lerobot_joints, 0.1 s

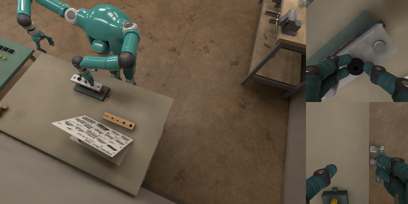R joints 72 116 -47 131 117 -88 -141, 290 -373 1069, 0 0 -100, -100 0 0, 62, tips 0 -40 145, 12 39 147, -12 39 147. L joints 111 52 -85 110 -77 78 129, 411 61 1004, 3 -4 -100, 66 75 -1, 18, tips 0 18 145, 12 -16 146, -12 -19 147. Torso joints 471. Base. Camera 780 714 1983, -36 -17 -92, -37 93 -2
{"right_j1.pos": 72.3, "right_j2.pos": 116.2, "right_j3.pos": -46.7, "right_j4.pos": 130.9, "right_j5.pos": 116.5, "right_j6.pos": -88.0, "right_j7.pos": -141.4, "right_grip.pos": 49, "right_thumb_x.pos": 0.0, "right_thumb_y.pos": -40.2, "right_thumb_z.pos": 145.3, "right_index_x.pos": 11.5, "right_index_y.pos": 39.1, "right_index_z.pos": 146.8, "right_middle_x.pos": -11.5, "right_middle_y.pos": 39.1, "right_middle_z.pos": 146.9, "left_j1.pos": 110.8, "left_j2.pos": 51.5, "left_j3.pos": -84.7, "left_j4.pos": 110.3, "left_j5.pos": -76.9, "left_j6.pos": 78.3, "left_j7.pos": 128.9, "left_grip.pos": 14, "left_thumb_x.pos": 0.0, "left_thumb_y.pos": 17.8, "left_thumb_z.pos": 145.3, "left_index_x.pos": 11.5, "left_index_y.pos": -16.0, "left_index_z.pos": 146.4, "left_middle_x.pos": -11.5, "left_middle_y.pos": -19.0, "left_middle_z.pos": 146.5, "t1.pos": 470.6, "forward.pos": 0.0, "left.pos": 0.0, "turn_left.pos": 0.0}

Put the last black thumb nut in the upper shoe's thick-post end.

{"right_j1.pos": 72.4, "right_j2.pos": 116.2, "right_j3.pos": -46.7, "right_j4.pos": 130.8, "right_j5.pos": 116.5, "right_j6.pos": -88.0, "right_j7.pos": -141.4, "right_grip.pos": 50, "right_thumb_x.pos": 0.0, "right_thumb_y.pos": -39.9, "right_thumb_z.pos": 145.4, "right_index_x.pos": 11.5, "right_index_y.pos": 39.5, "right_index_z.pos": 146.8, "right_middle_x.pos": -11.5, "right_middle_y.pos": 39.5, "right_middle_z.pos": 146.9, "left_j1.pos": 109.1, "left_j2.pos": 51.4, "left_j3.pos": -82.7, "left_j4.pos": 109.5, "left_j5.pos": -76.9, "left_j6.pos": 79.6, "left_j7.pos": 109.8, "left_grip.pos": 2, "left_thumb_x.pos": 0.0, "left_thumb_y.pos": 9.8, "left_thumb_z.pos": 142.3, "left_index_x.pos": 11.5, "left_index_y.pos": -13.0, "left_index_z.pos": 145.4, "left_middle_x.pos": -11.5, "left_middle_y.pos": -9.0, "left_middle_z.pos": 143.5, "t1.pos": 470.6, "forward.pos": 0.0, "left.pos": 0.1, "turn_left.pos": 0.0}
